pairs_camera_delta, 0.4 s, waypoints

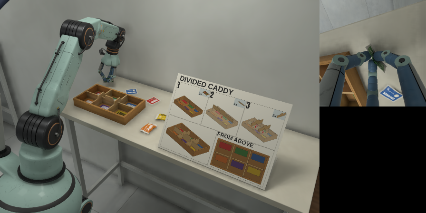R -274 -143 1584, -24 84 49, 94 8 32, 6, tips 0 -12 145, 9 5 145, -9 5 145. Base. Camera 1647, 1 -83 -55

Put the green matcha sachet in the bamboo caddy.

position x=+0 y=-11 z=-7 grip=-4 thumb thumb_x=+0 thumb_y=+1 thumb_z=+0 index index_x=-2 index_y=-1 index_z=-1 middle middle_x=+2 middle_y=-1 middle_z=-1 | base forward=+0 left=+0 turn_left=+0.0
